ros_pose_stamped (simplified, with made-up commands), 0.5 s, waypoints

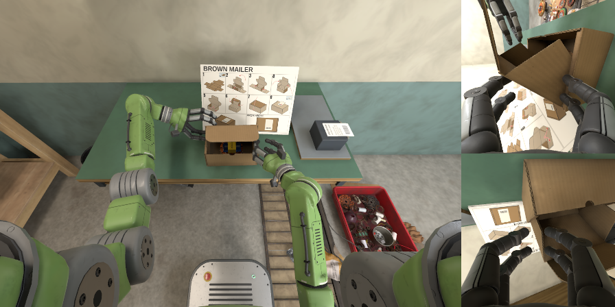R 531 -120 136, 90 31 -31, -26 95 17, 24, tips 18 -22 146, 18 18 147, -18 18 146, -18 -19 146. L 616 87 144, 2 -89 -45, -2 45 -89, 80, tips 18 47 147, 18 -48 147, -18 -48 147, -18 47 147. Base. Head 0 54. Camera 105 0 683, 58 0 -81, 0 -100 0
right_pose: {position: {x: 0.5308, y: -0.1196, z: 0.1358}, orientation: {x: -0.059, y: 0.808, z: 0.149, w: 0.567}}
right_gripper: {position: 0.0242}
right_thumb: {thumb_x: 0.0184, thumb_y: -0.0218, thumb_z: 0.1465}
right_index: {index_x: 0.0184, index_y: 0.0184, index_z: 0.1470}
right_middle: {middle_x: -0.0184, middle_y: 0.0184, middle_z: 0.1464}
right_ring: {ring_x: -0.0184, ring_y: -0.0190, ring_z: 0.1464}
left_pose: {position: {x: 0.6161, y: 0.0875, z: 0.1436}, orientation: {x: -0.012, y: 0.851, z: -0.525, w: 0.004}}
left_gripper: {position: 0.0797}
left_thumb: {thumb_x: 0.0184, thumb_y: 0.0473, thumb_z: 0.1471}
left_index: {index_x: 0.0184, index_y: -0.0484, index_z: 0.1468}
left_middle: {middle_x: -0.0184, middle_y: -0.0478, middle_z: 0.1468}
left_ring: {ring_x: -0.0184, ring_y: 0.0473, ring_z: 0.1467}
base: {forward: 0.0000, left: 0.0000, turn_left: 0.000}
head: {pan: -0.001, tilt: 0.948}

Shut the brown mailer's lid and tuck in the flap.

right_pose: {position: {x: 0.5481, y: -0.1745, z: 0.1833}, orientation: {x: -0.021, y: 0.875, z: 0.010, w: 0.483}}
right_gripper: {position: 0.0220}
right_thumb: {thumb_x: 0.0184, thumb_y: -0.0195, thumb_z: 0.1464}
right_index: {index_x: 0.0184, index_y: 0.0187, index_z: 0.1469}
right_ring: {ring_x: -0.0184, ring_y: -0.0197, ring_z: 0.1468}
left_pose: {position: {x: 0.6162, y: 0.0872, z: 0.1426}, orientation: {x: -0.012, y: 0.851, z: -0.525, w: 0.004}}
left_gripper: {position: 0.0806}
left_thumb: {thumb_x: 0.0185, thumb_y: 0.0492, thumb_z: 0.1463}
left_index: {index_x: 0.0184, index_y: -0.0474, index_z: 0.1460}
left_middle: {middle_x: -0.0184, middle_y: -0.0481, middle_z: 0.1468}
left_ring: {ring_x: -0.0184, ring_y: 0.0503, ring_z: 0.1467}
base: {forward: -0.0001, left: 0.0000, turn_left: 0.000}
